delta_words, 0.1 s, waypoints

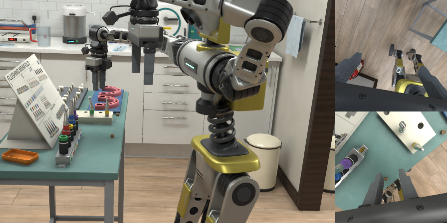R -251 446 1678, 0 100 -1, 47 1 88, 30. L -51 236 1029, 0 100 0, -30 0 95, 110. Base. Camera 626, 1 30 95, 100 -5 0

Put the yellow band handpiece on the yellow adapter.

R right 20 down 30 away 75 tipaway 1 ccw 17 L left 1 away 1 tipaway 0 B500500499
